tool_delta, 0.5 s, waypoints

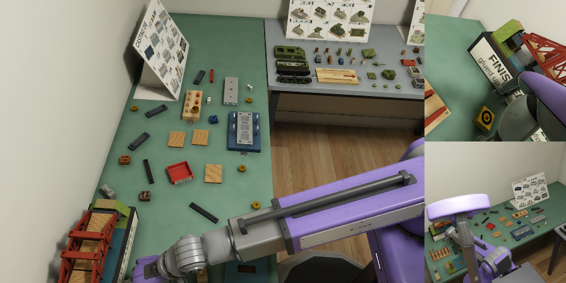R -144 933 309, -3 99 14, -99 0 -17, 70, tips 15 5 122, 23 90 123, 6 90 123, -8 31 78, -18 32 70. Base. Camera 975, 1 75 66, 100 -2 0

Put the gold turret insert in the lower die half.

R499499514500500500493t500505500i500496500m501495500r500500500l500500500
